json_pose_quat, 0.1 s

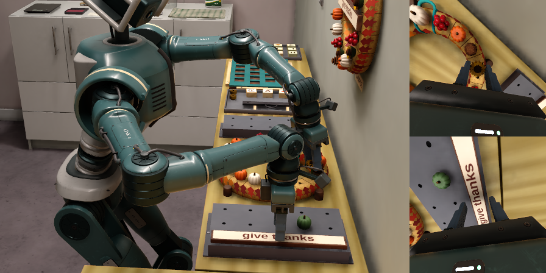R 440 -361 71, 0 -1 -100, 1 -100 1, 51. L 538 -80 90, 19 9 -98, 43 -90 0, 33. Base. Camera 359 -1385 769, -7 90 -43, 100 8 0
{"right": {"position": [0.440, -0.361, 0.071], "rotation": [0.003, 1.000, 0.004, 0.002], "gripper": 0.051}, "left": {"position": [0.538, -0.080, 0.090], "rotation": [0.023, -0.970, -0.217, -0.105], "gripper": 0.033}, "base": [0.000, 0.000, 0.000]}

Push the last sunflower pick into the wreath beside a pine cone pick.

{"right": {"position": [0.440, -0.361, 0.056], "rotation": [0.002, 1.000, 0.004, 0.002]}, "left": {"position": [0.538, -0.080, 0.072], "rotation": [0.022, -0.970, -0.217, -0.105], "gripper": 0.001}}
